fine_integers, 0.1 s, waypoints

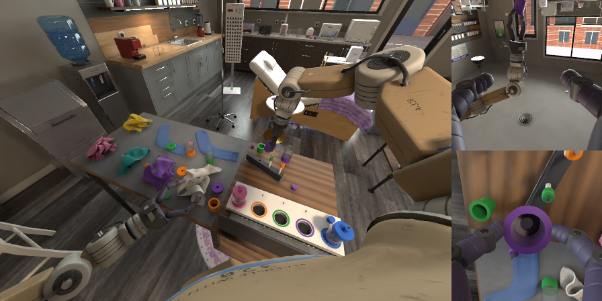R 479 -416 1031, 12 -8 -99, -73 67 -14, 43, tips 0 -29 146, 0 30 146. L 355 0 1076, 35 -94 0, 94 35 0, 69, tips 0 43 146, 0 -42 147. Base. Head -22 46. Camera 79 -11 1513, 65 -27 -71, -38 -93 1
47867,-41567,103082,-12360,27926,-1878,4250,0,-2880,14585,0,3030,14629,35541,15,107621,9408,13601,-9376,6922,0,4343,14615,0,-4239,14672,0,0,0,-3848,8011

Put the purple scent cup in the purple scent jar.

47297,-46254,104531,-19945,24017,-3487,2803,0,-1297,14166,0,630,13934,35528,110,107660,9438,13705,-9422,6955,0,4402,14615,0,-4275,14674,-54,-56,-6,-3761,8023
